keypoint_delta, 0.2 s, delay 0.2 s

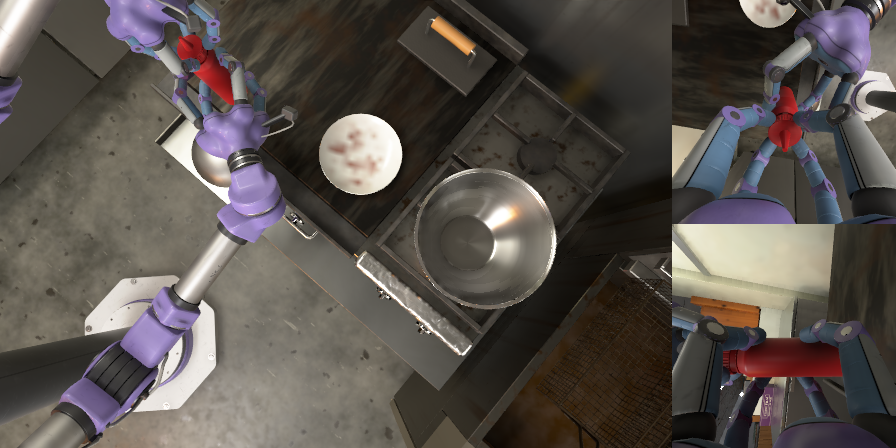R -242 841 395, -35 11 93, -50 82 -29, 71, tips 0 -47 177, 45 -2 177, -3 44 177, -43 4 177. L -262 759 404, 20 98 -4, 20 -8 -98, 40, tips 0 31 178, 30 0 178, 0 -28 178, -30 -1 178. Camera 1888, -1 99 13, 100 1 0

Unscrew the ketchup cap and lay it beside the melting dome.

R500499500493512497508487505t498518493i473520488m520473487r527479487 L499497500520497529478503470t500477487i466501480m501532481r536502478
